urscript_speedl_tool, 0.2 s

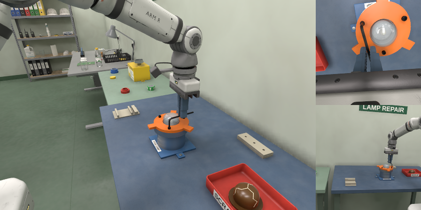R 67 281 533, -2 100 2, -33 -2 95, 7. Camera 419, -2 42 91, 100 4 0

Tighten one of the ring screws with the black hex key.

speedl(in_tool([0.001, -0.026, 0.000, -0.01, -0.01, 0.47]), a=5)
rq_move(255)
